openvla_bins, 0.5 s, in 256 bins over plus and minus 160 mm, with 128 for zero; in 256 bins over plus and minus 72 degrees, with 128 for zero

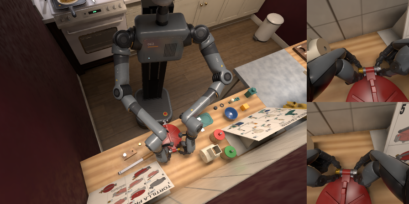R 94 309 1005, 43 -3 90, -3 100 5, 3, tips 15 33 122, 25 62 125, 6 44 66, -13 41 58. L 166 294 1017, -50 36 79, -49 -87 8, 4, tips 16 -31 123, 25 -60 125, 6 -44 68, -13 -40 59. Base. Camera 1070, 4 -45 -89

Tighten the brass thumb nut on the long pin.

128 128 127 149 123 131 0 128 129 128 128 128 128 128 129 127 128 129 127 127 126 129 103 133 125 0 128 127 127 128 129 128 128 128 126 128 127 127 128 128 128
